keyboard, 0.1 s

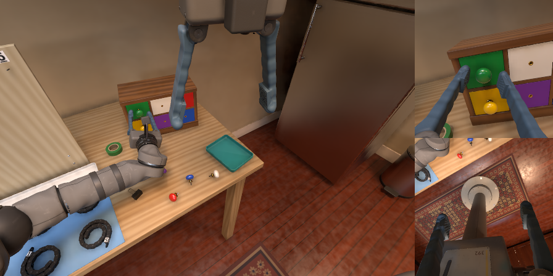R 24 175 238, 0 100 0, 96 0 27, 124. L -256 480 610, -36 2 93, 88 34 33, 49. Camera 1430, 0 70 71, 100 0 0

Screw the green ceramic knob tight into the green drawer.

L> d4 r2 s11 l2 z40
